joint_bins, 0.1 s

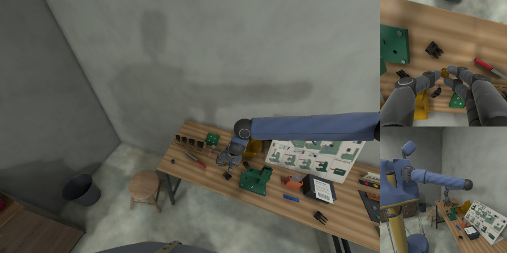R joints 82 34 -110 118 -66 -31 83, 640 -103 98, 24 4 -97, 4 100 5, 8, tips 0 -17 176, 15 17 178, -15 11 178. Torso joints 864. Base. Camera 138 11 882, 70 15 -70, 20 -98 0

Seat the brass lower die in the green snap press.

126 131 129 130 128 127 151 0 128 128 128 128 128 128 128 128 128 128 128 128 128
